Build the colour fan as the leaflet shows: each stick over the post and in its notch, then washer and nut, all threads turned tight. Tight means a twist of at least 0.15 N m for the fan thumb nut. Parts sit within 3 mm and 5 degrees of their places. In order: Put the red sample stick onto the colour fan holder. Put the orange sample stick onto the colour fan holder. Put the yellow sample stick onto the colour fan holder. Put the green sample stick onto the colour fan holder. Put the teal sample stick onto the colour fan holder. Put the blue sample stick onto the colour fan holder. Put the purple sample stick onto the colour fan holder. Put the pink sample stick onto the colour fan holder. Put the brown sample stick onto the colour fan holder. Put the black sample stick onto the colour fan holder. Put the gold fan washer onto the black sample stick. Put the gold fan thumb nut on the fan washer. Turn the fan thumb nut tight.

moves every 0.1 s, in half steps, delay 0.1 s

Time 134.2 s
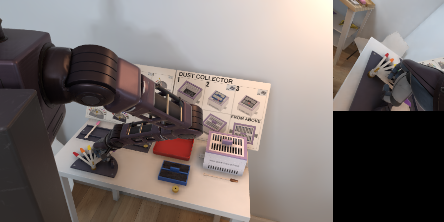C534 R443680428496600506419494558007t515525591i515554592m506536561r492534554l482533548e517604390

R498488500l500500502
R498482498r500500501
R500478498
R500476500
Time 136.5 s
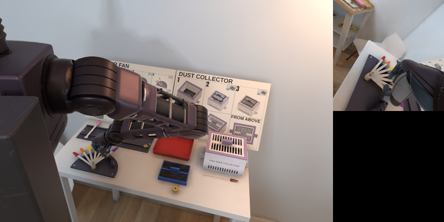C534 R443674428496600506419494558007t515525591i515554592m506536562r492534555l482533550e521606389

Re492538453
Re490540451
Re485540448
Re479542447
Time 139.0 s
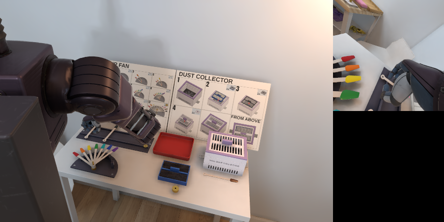C534 R423675468499600500405499531007t515525591i515554592m506536562r492534555l482533550e478617410

R481530535502492498500
R493530514502496498500
R500520500
hold
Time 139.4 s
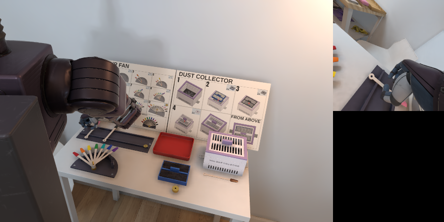C534 R419680474499600500403500526007t515525591i515554592m506536562r492534555l482533550e469614414

hold
hold
hold
hold
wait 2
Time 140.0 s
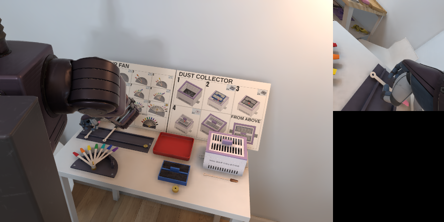C534 R420681474500600500403500526007t515525591i515554592m506536562r492534555l482533550e468614414

hold
R499504496
R499510496
R497514496
R497514496
hold
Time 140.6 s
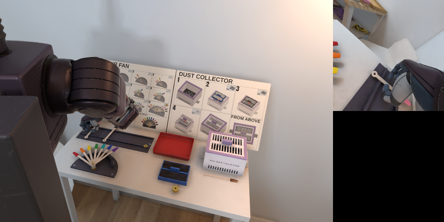C534 R420683474500600500403500526007t515525591i515554592m506536562r492534555l482533550e467614414

hold
hold
Rt500504500i501495500
hold
Ri501495500
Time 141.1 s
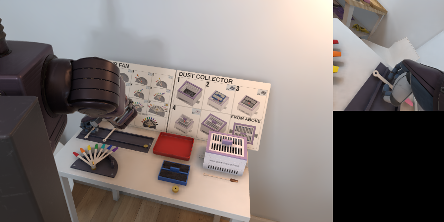C534 R419683474500600500403500526004t515527591i515552592m506536562r492534555l482533550e467615414

Rt500502500i500495500
Rt500502500i500495500
Rt500502500i501495500
Rt500503500i501496500
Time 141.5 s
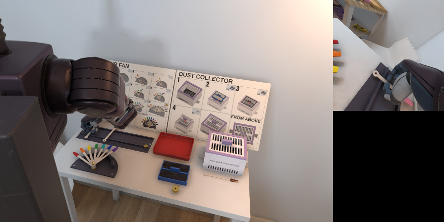C534 R419683474500600500403500526000t515530591i515546592m506536562r492534555l482533550e467615414

Rt500501498i500498498
Rt500504497i500496497m500500498r500500498l501500498
Rt501505496i501496496m500500497
Rt501506497i501495497r500500497
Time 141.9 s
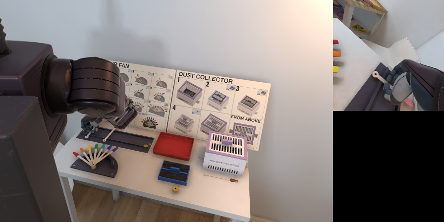C534 R420683474500600500403500526000t515529591i516545592m506536561r492534554l482533549e467615414

Rm500500497l501500498
Rm500500497r500500498
Rr500500498l501500498
Rm500500497r500500498l500500498
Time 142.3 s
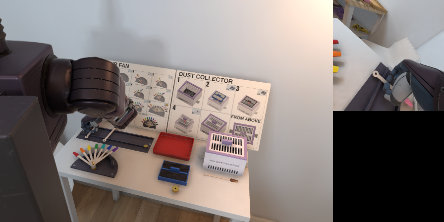C534 R420683474500600500403500526000t515529590i516546592m506536558r492534552l483533547e467615414

hold
Rr500500498l501499500
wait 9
R500494498
R500490498
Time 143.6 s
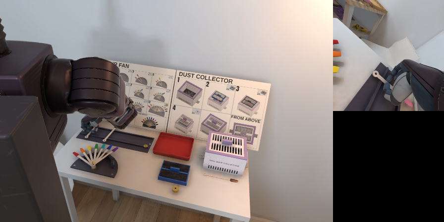C534 R419683474500600500403500526000t515529590i516546592m506536555r492533550l483532546e467615414

R500484498
R498482498
R498480498
R498480498
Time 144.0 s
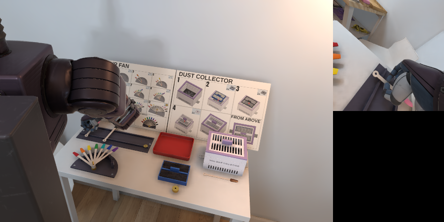C534 R419680474500600500403500526000t515529590i516546592m506536555r492533550l483532546e469615414

R500486498
hold
hold
hold
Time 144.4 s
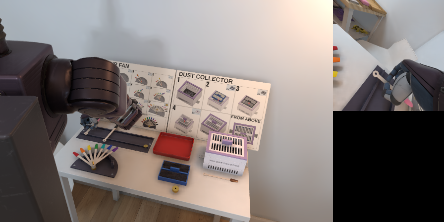C534 R420678474500600500403500526000t515529590i516546592m506536555r492533550l483532546e470615414

R501484494500504500500
R507468482500510500500
R519466455500518498500
R534476428500526498500
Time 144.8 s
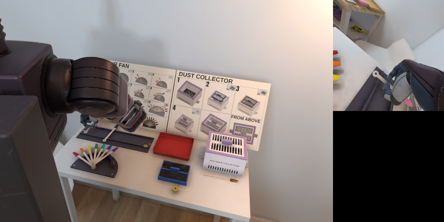C534 R421674471500600500405500532000t515529590i516546592m506536555r492533550l483532546e478617410

R544488405500536498500
R550496394502542500500
R551500389500544500500
R549500392500544498500e562530385
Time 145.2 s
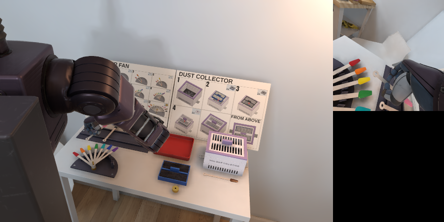C534 R431672452501600501416500555000t515529590i516546592m506536555r492533550l483532546e496624392

R549500392500542498500e551524383
R548500398500538498500e542516387
R543500411500532498500e535506403
R534502430500524498500
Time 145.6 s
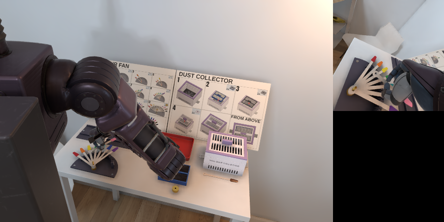C534 R440672432502600500433501575000t515529590i516546592m506536555r492533550l483532546e505627371

R519510455500514498500
R510514478500506498500
R503512493
hold
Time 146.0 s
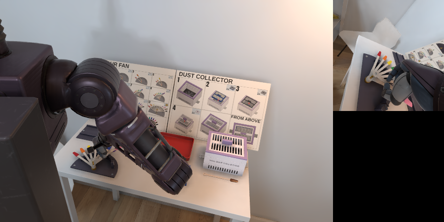C534 R444674426503600500438501579000t515529590i516546592m506536555r492533550l483532546e507627364

R498502500
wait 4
R496500503
hold
hold
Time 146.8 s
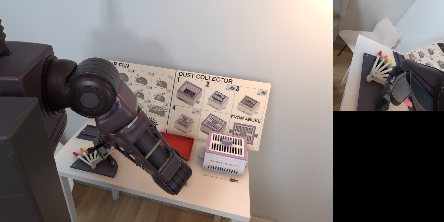C534 R443674426503600500438502579000t515529590i516546592m506536555r492533550l483532546e507628364

hold
R500502498500502500500
R501502496
R501504496
R500504498
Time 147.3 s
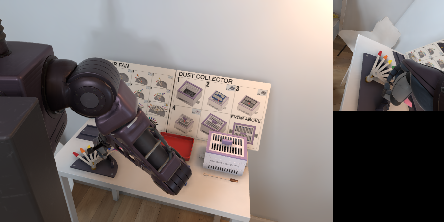C534 R444674426503600500439502579000t515529590i516546592m506536555r492533550l483532546e507627363

R498506500
R498506500
R498506500
R498506500
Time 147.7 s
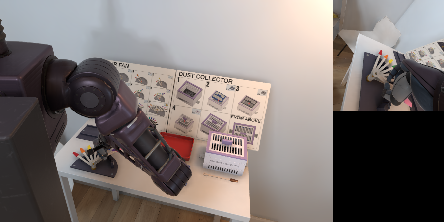C534 R444676426503600500439502579000t515529590i516546592m506536555r492533550l483532546e507628363

hold
hold
hold
R498506500
